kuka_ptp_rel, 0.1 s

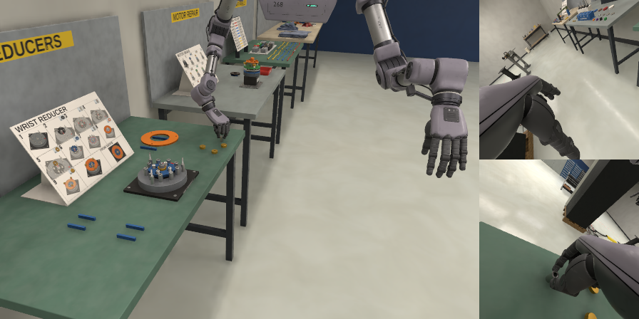R joints -51 26 101 72 -47 -103, 21 -300 32, -1 0 -100, 26 96 0, 4, tips 15 32 125, 21 58 126, 5 43 74, -11 40 66, -27 38 60. L joints 22 23 86 23 -72 -2, 593 425 300, 0 0 -100, -100 0 0, 96, tips 15 12 123, 26 -105 124, 5 -106 125, -16 -106 122, -40 -102 103. Torso joints 732. Base. Camera 1467 150 692, -86 -21 -46, -25 97 3

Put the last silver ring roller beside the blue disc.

R: GRIP(0.0)
R: SET_thumb({thumb_x 0.0, thumb_y 4.0, thumb_z -1.1})
R: SET_index({index_x -0.5, index_y -3.8, index_z -1.8})
R: SET_middle({middle_x 0.0, middle_y 0.0, middle_z -1.6})
R: SET_ring({ring_x 0.0, ring_y 0.0, ring_z -1.6})
R: SET_little({little_x 0.0, little_y 0.0, little_z -1.0})
